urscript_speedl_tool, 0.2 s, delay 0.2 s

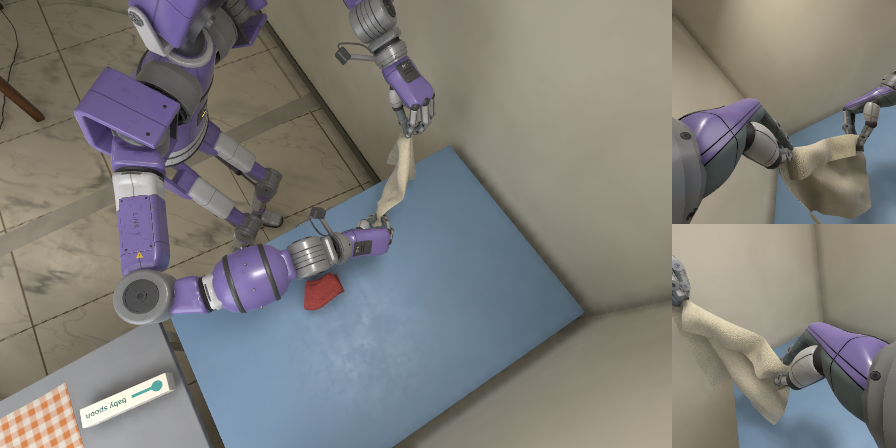R 105 797 324, 27 64 72, 96 -11 -26, 0, tips 15 38 125, 21 52 126, 4 49 126, -12 47 122. L 157 652 461, 18 94 -30, -59 35 73, 0, tips 15 -40 123, 21 -49 124, 4 -50 125, -13 -47 121. Base. Camera 1785, 1 93 36, 100 -1 0

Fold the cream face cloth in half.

speedl(in_tool([-0.014, -0.010, -0.079, -0.08, -0.99, -0.15]), a=5) # right
rq_move(254) # right
set_thumb([0.000, 0.000, 0.000]) # right
set_index([0.000, 0.000, 0.000]) # right
set_middle([0.000, 0.000, 0.000]) # right
set_ring([0.000, 0.000, 0.000]) # right
speedl(in_tool([-0.012, 0.066, 0.103, -0.23, -0.26, -0.68]), a=5) # left
rq_move(255) # left
set_thumb([0.000, 0.000, 0.000]) # left
set_index([0.000, 0.000, 0.000]) # left
set_middle([0.000, 0.000, 0.000]) # left
set_ring([0.000, 0.000, 0.000]) # left
set_base([0.000, 0.000, 0.00])
